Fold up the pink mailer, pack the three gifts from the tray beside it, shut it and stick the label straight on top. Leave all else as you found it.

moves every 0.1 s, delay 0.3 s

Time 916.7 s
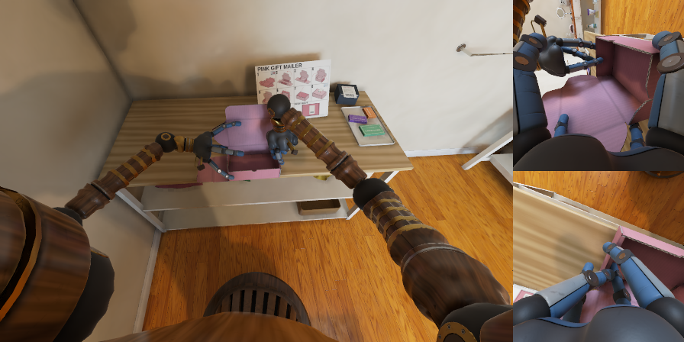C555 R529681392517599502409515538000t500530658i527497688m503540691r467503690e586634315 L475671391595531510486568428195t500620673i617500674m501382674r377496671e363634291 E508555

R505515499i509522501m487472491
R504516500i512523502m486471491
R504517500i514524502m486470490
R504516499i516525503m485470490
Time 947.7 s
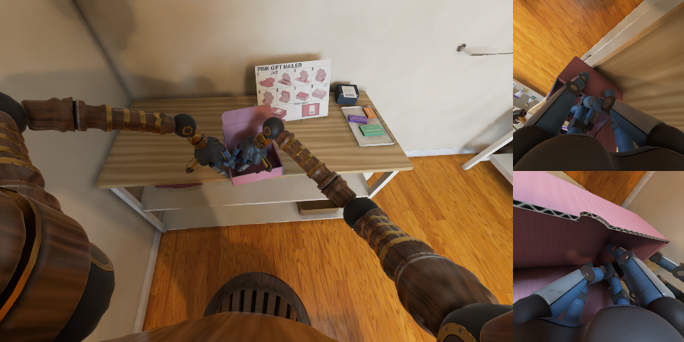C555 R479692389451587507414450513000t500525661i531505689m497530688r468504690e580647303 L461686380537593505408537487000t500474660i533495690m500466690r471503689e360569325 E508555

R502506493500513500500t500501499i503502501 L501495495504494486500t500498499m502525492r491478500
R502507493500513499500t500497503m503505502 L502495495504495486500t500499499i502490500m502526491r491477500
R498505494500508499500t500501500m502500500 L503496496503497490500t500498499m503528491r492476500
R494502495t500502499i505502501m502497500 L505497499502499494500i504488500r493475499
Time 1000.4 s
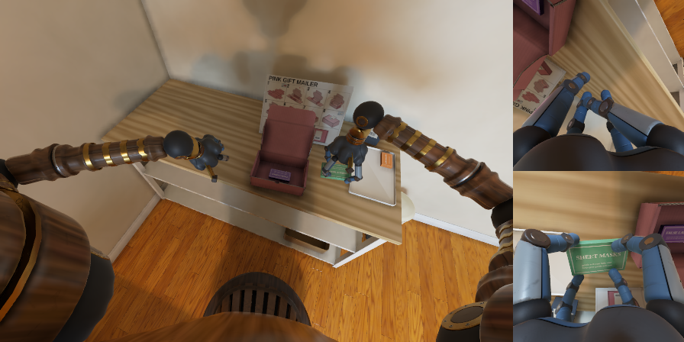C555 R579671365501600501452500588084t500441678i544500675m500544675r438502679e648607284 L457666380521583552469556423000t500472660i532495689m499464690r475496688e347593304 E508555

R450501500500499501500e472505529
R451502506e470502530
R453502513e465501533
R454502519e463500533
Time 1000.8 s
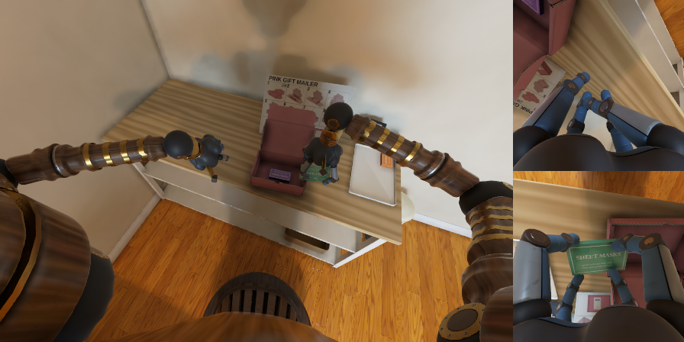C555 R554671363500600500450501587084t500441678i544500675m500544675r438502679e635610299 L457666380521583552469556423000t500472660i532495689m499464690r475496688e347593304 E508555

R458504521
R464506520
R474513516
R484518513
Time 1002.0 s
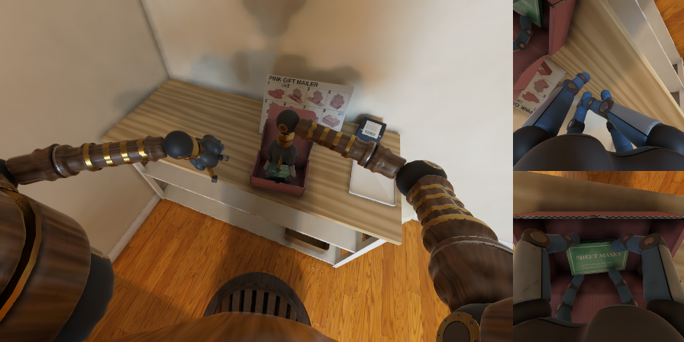C555 R525690378500600499450500586084t500441678i544500675m500544675r438502679e609616316 L457667380521583552469556423000t500472660i532495689m499464690r475496688e347593304 E508555

Rt500499500i502501502m501502502r500501500
Ri504501502m501504502r498500500
Rt500498500i505501502m501505502r498500500
Rt500494500i512501503m502512503r494499500
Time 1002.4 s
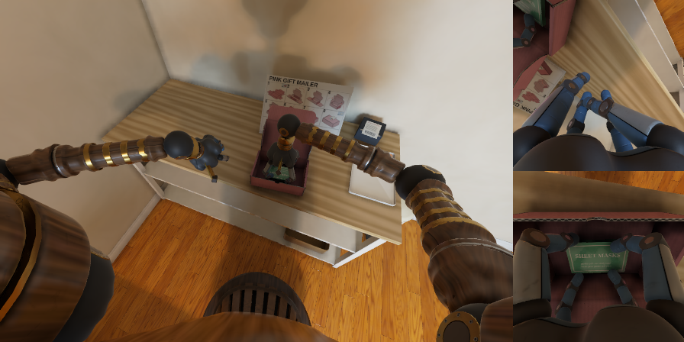C555 R525693379498600501450498586084t500439678i543499673m498543673r437502679e609619315 L457667380521583552469556423000t500472660i532495689m499464690r475496688e347594304 E508555

Rt500487500i528502505m502529505r489498500
Rt500488500i535502506m502536506r491498500
Rt500495500i539501506m501539505r493499500
Rt500502500i536500504m501536503r495500500
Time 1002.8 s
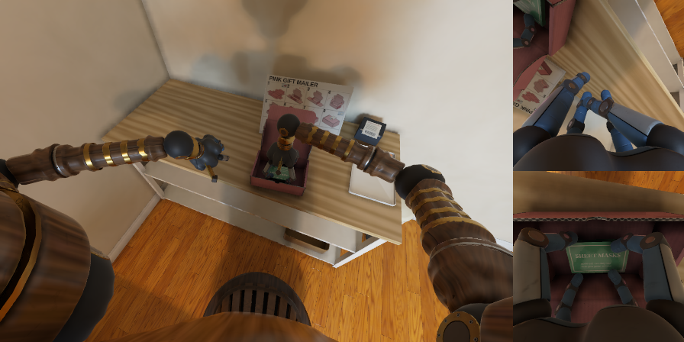C555 R525692379498600501450499586093t500432678i546500673m500546673r432501679e609618315 L457667380521583552469556423000t500472660i532495689m499464690r475496688e347594304 E508555

Ri518499501m499515501
Ri494499500m499498500r501500500
Ri488498500m498493501r503500500
Ri487498500m498491501r505500500
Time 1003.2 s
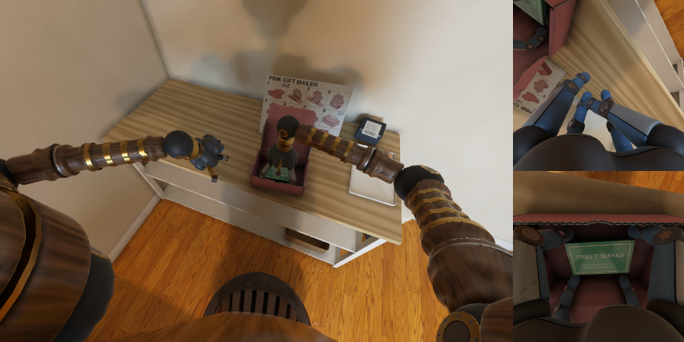C555 R525694378499600500450499586135t500429678i584502679m502583679r425500679e609619314 L457667380521583552469556423000t500472660i532495689m499464690r475496688e347593304 E508555

Ri493500500m499492500
Rm500494500
hold
Rm500498500
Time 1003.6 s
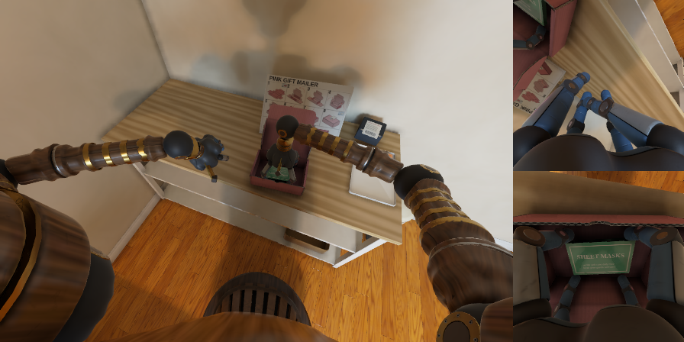C555 R525694378500600500450500586125t500429678i571500679m500574679r429500679e609619315 L457666380521583552469556423000t500472660i532495689m499464690r475496688e347593304 E508555

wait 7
R501500499
hold
hold
hold
R501478499e502488506
R502457498t500503500i497500500m500497500r503500500e506480509
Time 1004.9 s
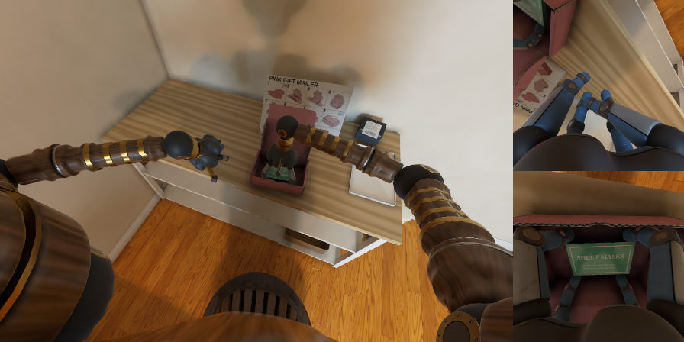C555 R525694378500600500450500586122t500429678i571500679m500571679r429500679e609619315 L457667380521583552469556423000t500472660i532495689m499464690r475496688e347593304 E508555

R507453496500501500500t500505500i495500500m500495500r505500500e510480506
R513461491500502500500i495500500r505500500
R522471486500504500500t500505500i495500500m500495500r505500500
R531482480499505500500t500505500i495500500m500495500r505500500
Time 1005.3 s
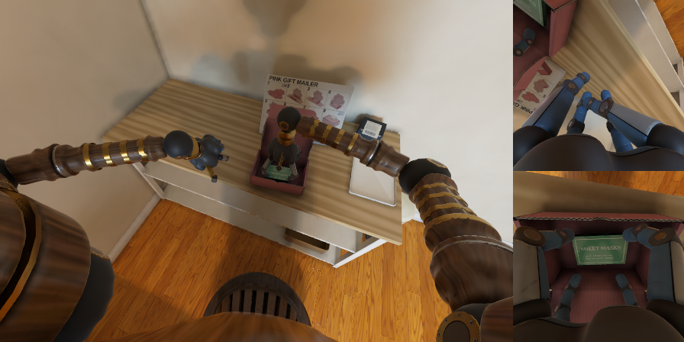C555 R526683378500600500450500586119t500431678i570500679m500570679r431500679e610614316 L457666380521583552469556423000t500472660i532495689m499464690r475496688e347593304 E508555

R538490476499506500500t500502500m500496499
R543495474499507500500t500506499i490500498m500490498r510500498e533503471
R545498478499507500500t500502500i497500499m500497499r503500499e532501470
R547498485499507499500t500507500i491500499m500491499r509500499e529500471
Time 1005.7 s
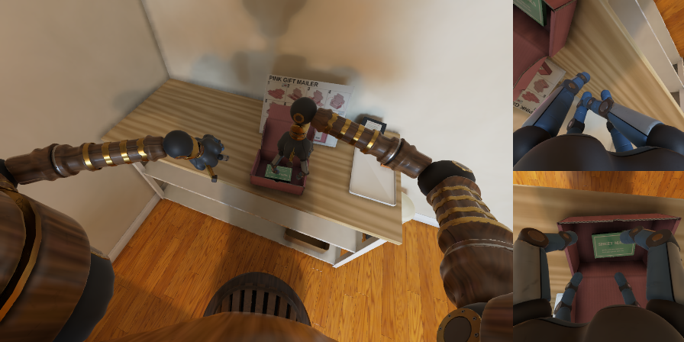C555 R539671370500600501457499590107t500437679i563500679m500563679r437500679e623612309 L457666380521583552469556423000t500472660i532495689m499464690r475496688e347593304 E508555

R548498494499508499500t500498501i504500501m500503501r496500501e525499474
R549498501499508500500i504500501e522497476
R550498507500507500500e519495479
R550498510500507499500e516494483
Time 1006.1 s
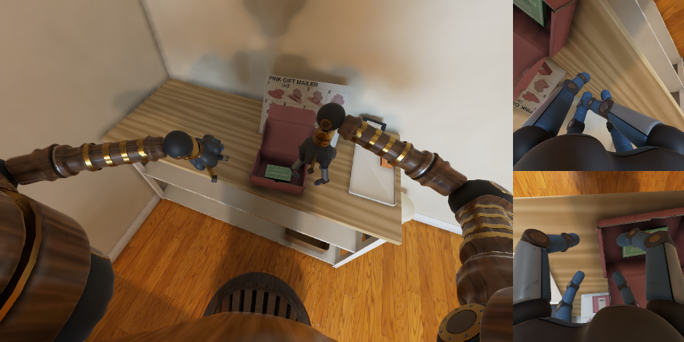C555 R558671364500600500467500594095t500442678i556500678m500556678r444500678e637612295 L457666380521583552469556423000t500472660i532495689m499464690r475496688e347593304 E508555

R550499512500508499500e514493486
R549499513500508500500m500501500
R549500514500507500500
R548501515500507499500
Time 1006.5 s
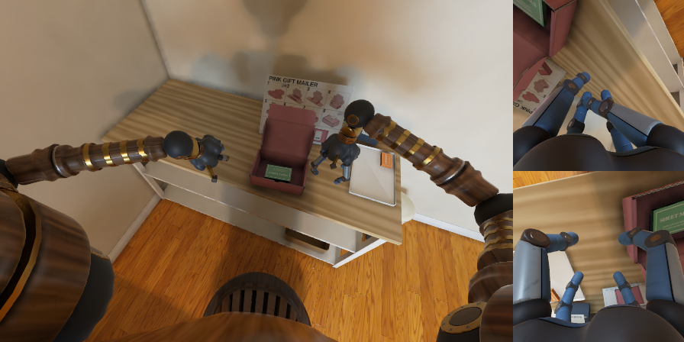C555 R577670367500600500476500597103t500438679i561500679m500561679r439500679e643611288 L457667380521583552469556423000t500472660i532495689m499464690r475496688e347593304 E508555

R548502516501508499500e506493495
R548502516501508499500e506492496
R548502515500507499500e504493499
R547502516500507500500e502494502
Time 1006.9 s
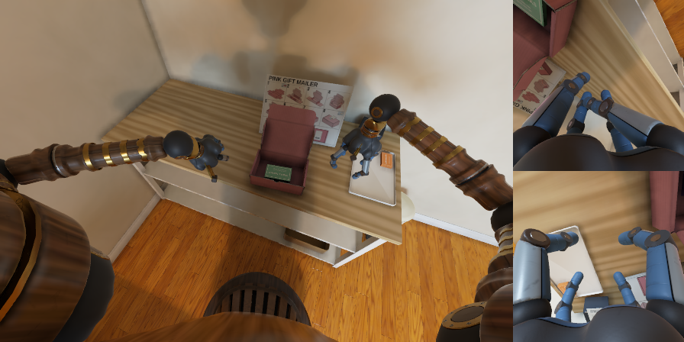C555 R599671374500600499488500599104t500438679i561500679m500562679r439500679e648608282 L457666380521583552469556423000t500472660i532495689m499464690r475496688e347593304 E508555

R547502516501508500500e501494503
R548502516501508499500e500493505
R548502516501507499500e498492508
R547501516501507499500e496493512
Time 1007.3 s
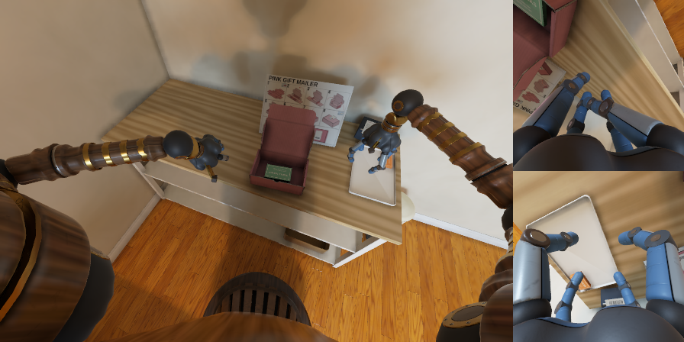C555 R620672381499600499499501600104t500438679i561500679m500562679r439500679e650605281 L457666380521583552469556423000t500472660i532495689m499464690r475496688e347593304 E508555

R547501516501507499500e495491514
R547503516501507499500e494490516
R545503516501507498500
R541505514501507498500
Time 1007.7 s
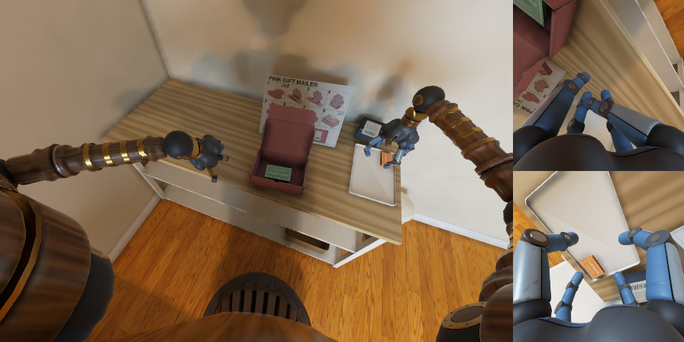C555 R642673388499600499511501599104t500438679i561500679m500562679r439500679e650602284 L457667380521583552469556423000t500472660i532495689m499464690r475496688e347593304 E508555

R532510511501505499500
R523516508501504499500
R513522505
R505525502
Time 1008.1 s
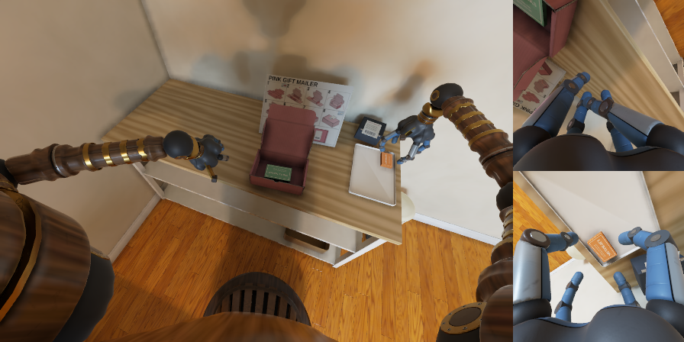C555 R661676395499600499521501598104t500438679i561500679m500562679r438500679e647598291 L457666380521583552469556423000t500472660i532495689m499464690r475496688e346593304 E508555

R500517499
hold
R499499499
hold
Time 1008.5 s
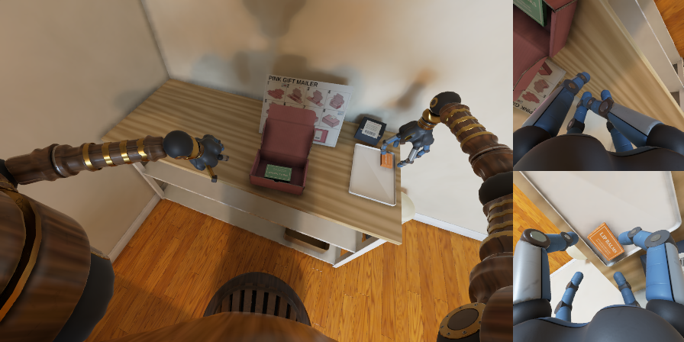C555 R667686397499600500523500597104t500438679i561500679m500562679r438500679e641601296 L457666380521583552469556423000t500472660i532495689m499464690r475496688e346593304 E508555

hold
hold
hold
R498498498
R497498498
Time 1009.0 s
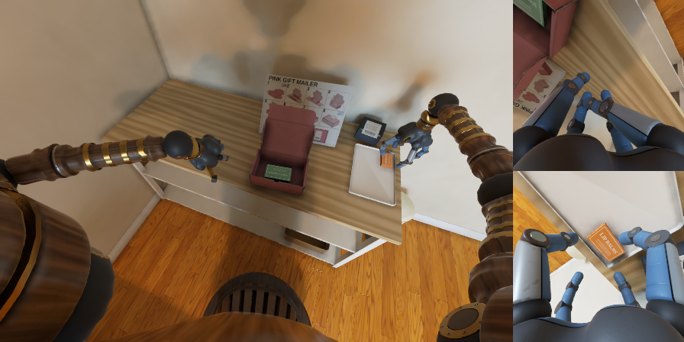C555 R667686397500600500523500597104t500438679i561500679m500562679r438500679e642601296 L457666380521583552469556423000t500472660i532495689m499464690r475496688e346593304 E508555

hold
hold
hold
R499505500
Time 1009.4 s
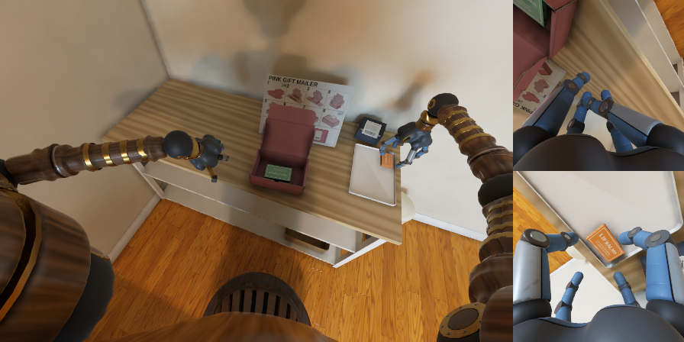C555 R666686397500600500523500597104t500438679i561500679m500562679r438500679e642601295 L457666380521583552469556423000t500472660i532495689m499464690r475496688e346593304 E508555

R499511500
R498513500
R499512500
R499512500e492501510
R498512499
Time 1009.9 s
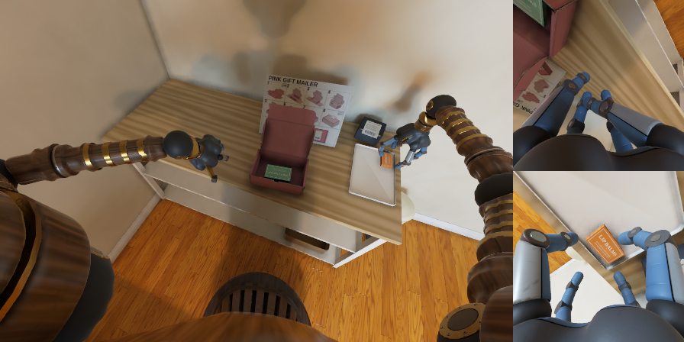C555 R666689397500600500523500597104t500438679i561500679m500562679r438500679e641602297 L457666380521583552469556423000t500472660i532495689m499464690r475496688e346593304 E508555

R497507496
R495503493
R493500490
R491500488
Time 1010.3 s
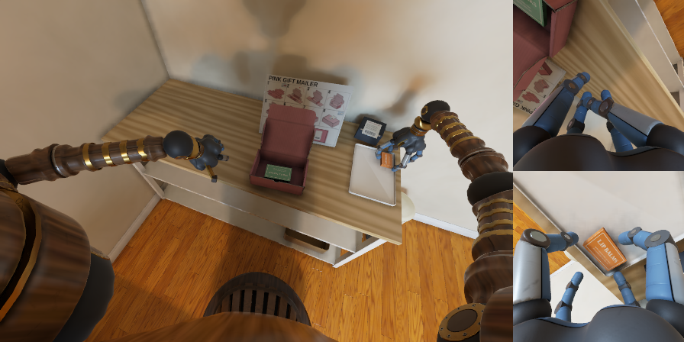C555 R665695398500600500523500597104t500438679i561500679m500562679r438500679e639604297 L457666380521583552469556423000t500472660i532495689m499464690r475496688e346593304 E508555

R491500487
R490500486
R489499486
R489499485
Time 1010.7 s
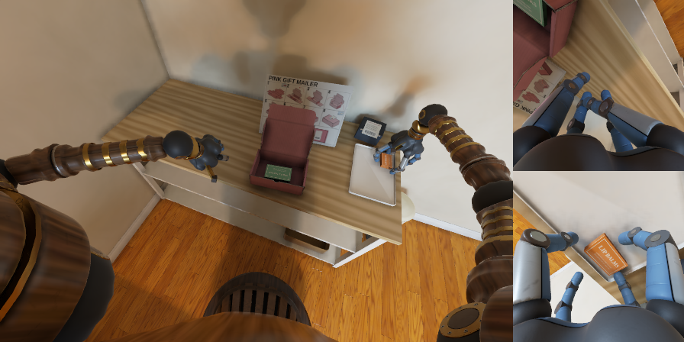C555 R662696394500600500523499597104t500438679i561500679m500562679r438500679e643607291 L457666380521583552469556423000t500472660i532495689m499464690r475496688e346593304 E508555

R490500485
R490500485e505503490
R489499486
R490497487499501500500
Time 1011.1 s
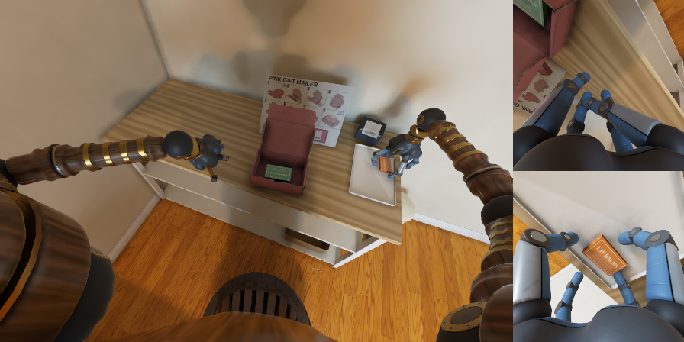C555 R658696388500600501523499597104t500438679i561500679m500562679r438500679e646611283 L457666380521583552469556423000t500472660i532495689m499464690r475496688e346593304 E508555

R494492492499503500500
R498486499500505501500t500503500i497500500m500497500r503500500
R499486502500508501500
R498489502500511500500t500507499i490500499m500490499r510500499
